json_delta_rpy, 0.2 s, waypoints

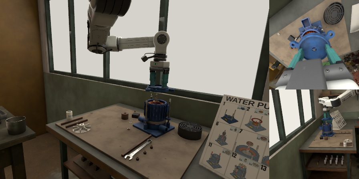R 660 112 252, 0 0 -100, -1 -100 0, 76. Base. Camera 114 -444 378, 57 80 -20, 82 -58 4

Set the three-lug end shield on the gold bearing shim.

{"arm": {"position": {"x": 3.9, "y": 10.1, "z": -7.9}, "rotation": {"roll": -0.1, "pitch": 0.0, "yaw": 3.4}, "grip": 0.84}, "base": {"forward": -0.1, "left": 0.0, "turn_left": 0.0}}
